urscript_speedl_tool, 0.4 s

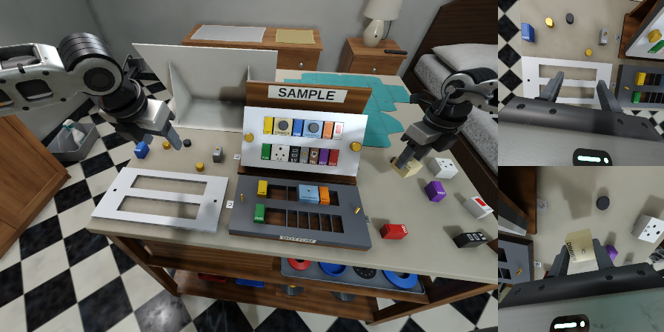R 415 421 392, 0 100 1, 93 -1 35, 43. L -191 328 366, 9 94 33, 97 0 -26, 62. Base. Head -8 48. Camera 507, 0 75 66, 100 0 0

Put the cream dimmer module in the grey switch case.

speedl(in_tool([-0.060, -0.224, -0.025, 0.00, 0.00, -0.71]), a=5) # right
rq_move(179) # right
speedl(in_tool([0.000, 0.000, 0.000, 0.00, 0.00, 0.00]), a=5) # left
rq_move(110) # left
set_base([0.000, 0.000, 0.000])
set_head([0.00, 0.00])
